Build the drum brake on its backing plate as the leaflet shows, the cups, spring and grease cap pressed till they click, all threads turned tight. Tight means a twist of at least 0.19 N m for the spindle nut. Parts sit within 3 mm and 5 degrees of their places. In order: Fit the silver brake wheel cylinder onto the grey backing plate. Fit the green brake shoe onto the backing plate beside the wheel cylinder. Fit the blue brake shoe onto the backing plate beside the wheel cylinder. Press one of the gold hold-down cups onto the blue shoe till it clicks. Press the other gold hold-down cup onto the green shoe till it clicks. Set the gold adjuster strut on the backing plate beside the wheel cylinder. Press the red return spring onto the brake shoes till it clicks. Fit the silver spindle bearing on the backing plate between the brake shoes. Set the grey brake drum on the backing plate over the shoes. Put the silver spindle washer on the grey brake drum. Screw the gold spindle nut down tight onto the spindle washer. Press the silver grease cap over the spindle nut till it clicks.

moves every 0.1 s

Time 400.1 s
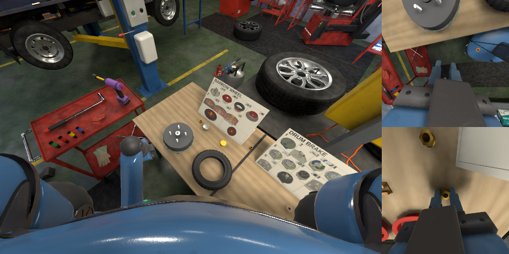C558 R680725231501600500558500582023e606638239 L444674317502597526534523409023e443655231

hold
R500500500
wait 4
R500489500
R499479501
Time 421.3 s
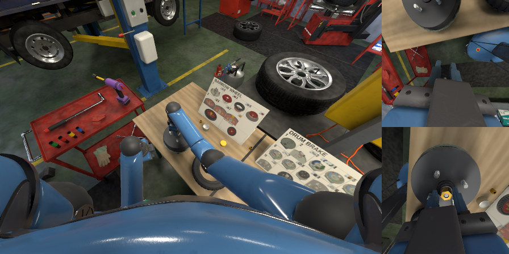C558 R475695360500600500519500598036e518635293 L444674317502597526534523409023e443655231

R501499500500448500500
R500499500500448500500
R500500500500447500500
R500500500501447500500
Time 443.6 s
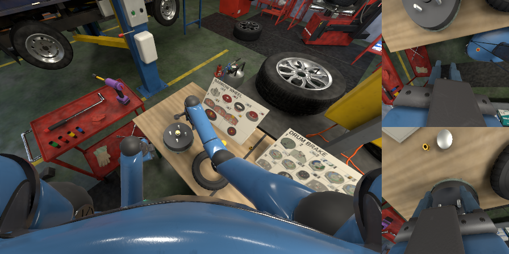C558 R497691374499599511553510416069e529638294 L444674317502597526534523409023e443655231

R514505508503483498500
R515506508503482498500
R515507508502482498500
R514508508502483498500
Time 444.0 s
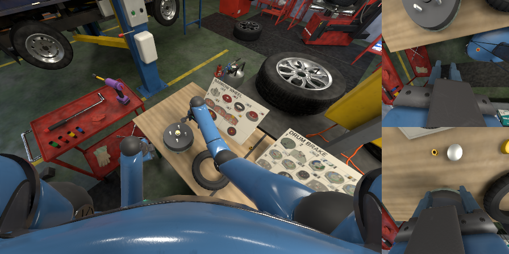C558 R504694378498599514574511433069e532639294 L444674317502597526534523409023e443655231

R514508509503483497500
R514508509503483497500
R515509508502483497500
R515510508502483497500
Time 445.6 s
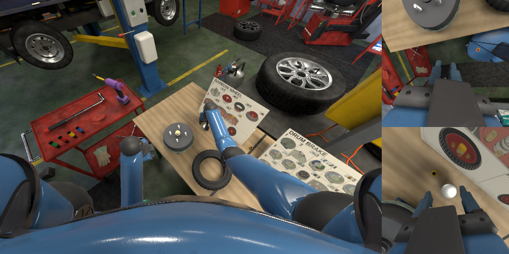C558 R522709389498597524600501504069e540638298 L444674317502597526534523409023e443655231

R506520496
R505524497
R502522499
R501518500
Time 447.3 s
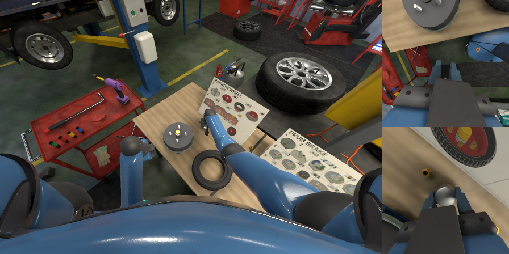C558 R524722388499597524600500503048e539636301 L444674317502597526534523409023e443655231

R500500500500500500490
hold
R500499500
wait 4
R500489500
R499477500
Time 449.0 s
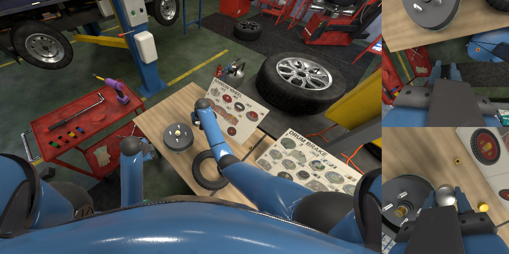C558 R505691378493597522595500530048e535642290 L444674317502597525534523409023e443655231

R466477483499486500500
R466483483499486500500
R465490483500486500500
R463495482500485500500
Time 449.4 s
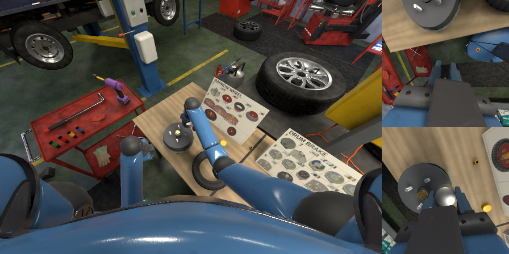C558 R489685371489597520587500550048e530642289 L444674317502597526534523409023e443655231

R461499480500484501500
R461501481500484501500
R469503484500487501500
R479503489500492501500
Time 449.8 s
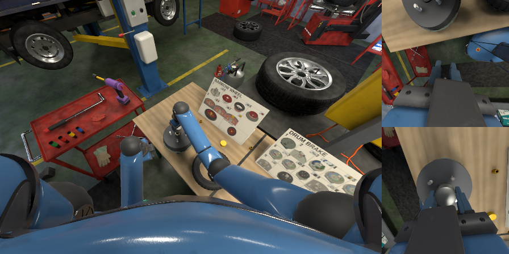C558 R474686363484597517574500567048e525642286 L444674317502597526534523409023e443655231

R490502494500496501500
R497500499
hold
hold
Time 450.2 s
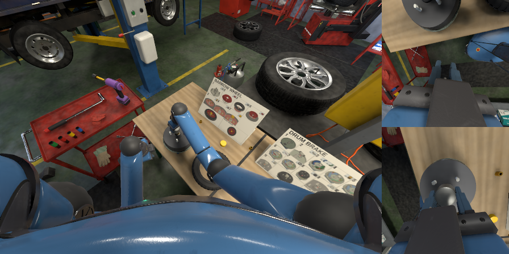C558 R473686362483597516573501569048e524642286 L444674317502597526534523409023e443655231

R504502497501500500500
R507505495502500500500
R505508496
R502510498
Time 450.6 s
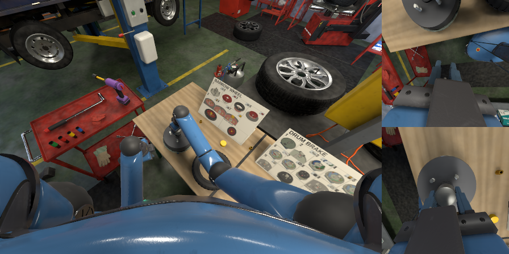C558 R475689361483597518573500569048e526644283 L444674317502597526534523409023e443655231

R500513500
R500516500
R500514500
R500511500
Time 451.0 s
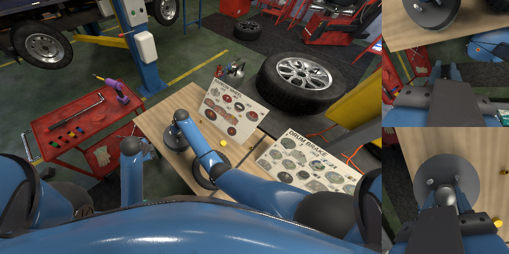C558 R475695361483597518573500569048e527644283 L444674317502597525534523409023e443655231

R500509500
R500509500
R501509500
R501509500500500499500
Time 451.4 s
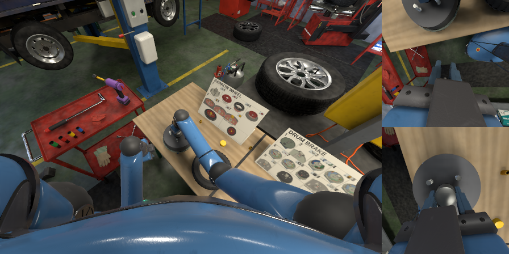C558 R474696362483597518573500569048e526644284 L444674317502597526534524409023e443655232

R501506499
R501503499
R501499499
R501497499
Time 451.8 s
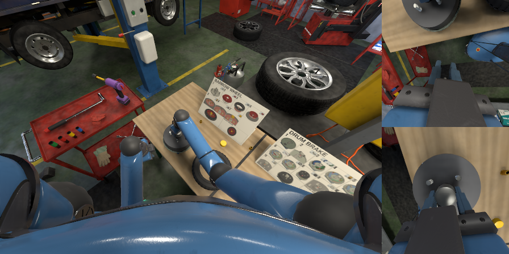C558 R475695361483597518573500569048e527644282 L444674317502597525534523409023e443655231

R501496500
hold
hold
R500498500500500499510
R500500500
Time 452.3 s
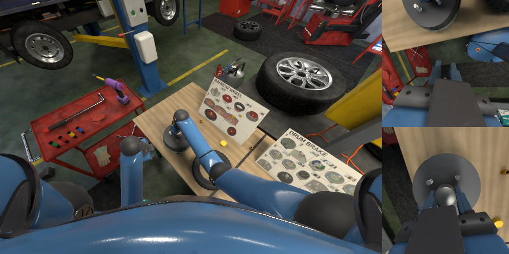C558 R474695361483597518573500569050e527644283 L444674317502597526534523409023e443655231

R501501500
R501500499
R500491499500500500500
R503483498
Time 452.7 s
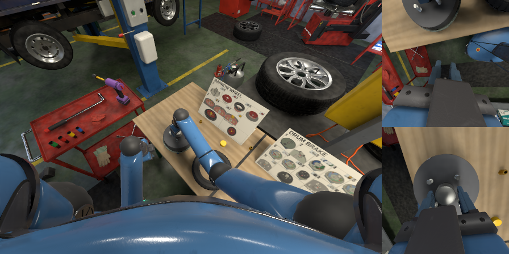C558 R475693361484597518573499569058e527644283 L444674317502597525534523409023e443655231

R517485493498503498500
R532491488495506497500
R537496487495507497500
R536499488495506497500
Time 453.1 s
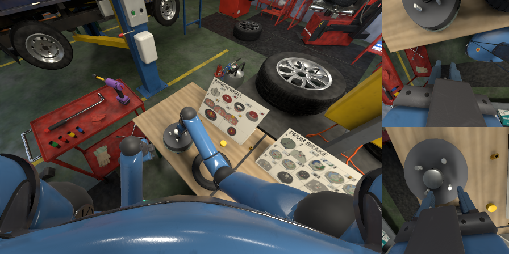C558 R488689356489598514578500562058e531647280 L444674317502597526534523409023e443655231

R534501490496506497500
R532501491496505498500
R531500490496505497500
R531500490497506497500
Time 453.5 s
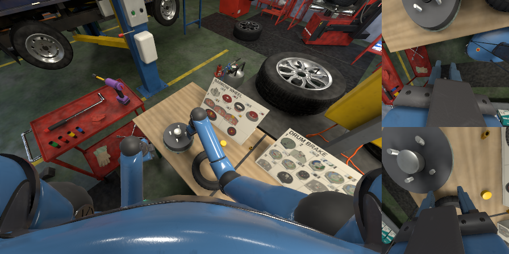C558 R502689352493599509583501556058e537649276 L444674317502597525534523409023e443655231

R530500490497505497500
R529500490497505497500
R523500493498504498500
R517500495498503498500
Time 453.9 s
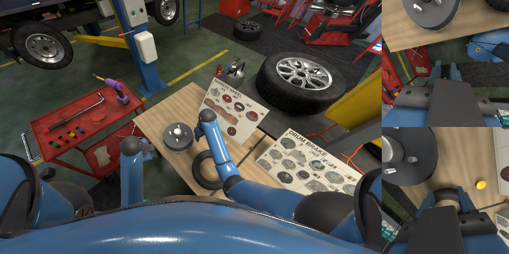C558 R513689349497600506587500550058e540651272 L444674317502597526534523409023e443655231

R509500497
hold
hold
hold
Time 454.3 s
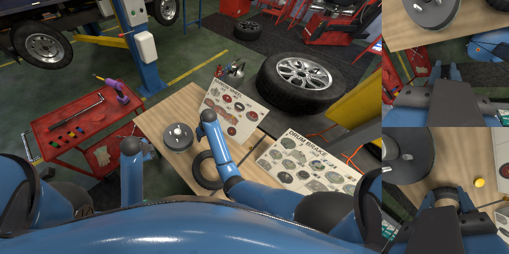C558 R515689348498600505587499549058e541651272 L444674317502597526534523409023e443655231

hold
hold
hold
hold
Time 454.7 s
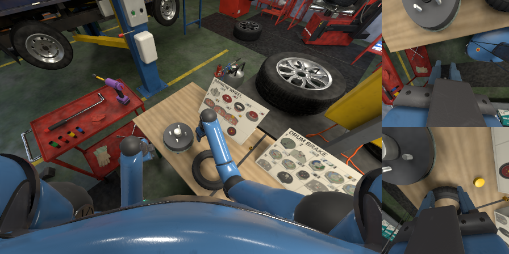C558 R515689348498600505587499549058e541651272 L444674317502597526534523409023e443655231

hold
hold
hold
hold
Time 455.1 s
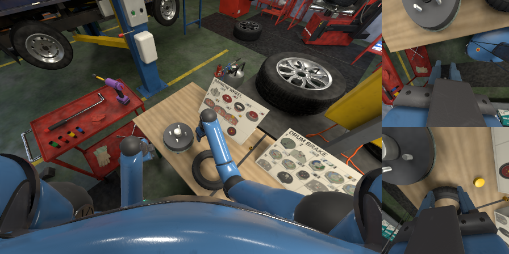C558 R515689348498600505587499549058e541651272 L444674317502597526534523409023e443655231

done
